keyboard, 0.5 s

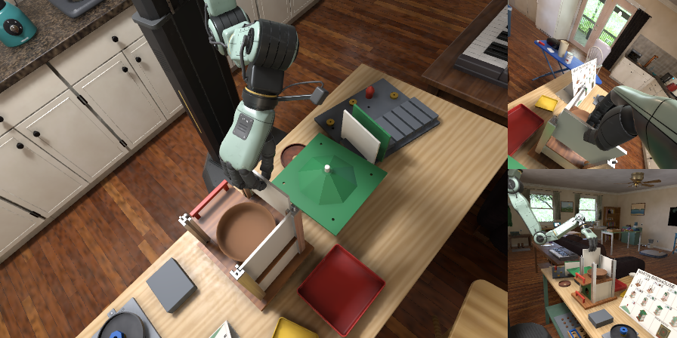R -82 549 305, 5 100 -6, -66 -1 -75, 0, tips 20 45 149, 27 65 149, 6 64 149, -16 66 146. Base. Camera 915, -15 85 51, 98 18 0

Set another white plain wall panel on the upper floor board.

> f54 x1
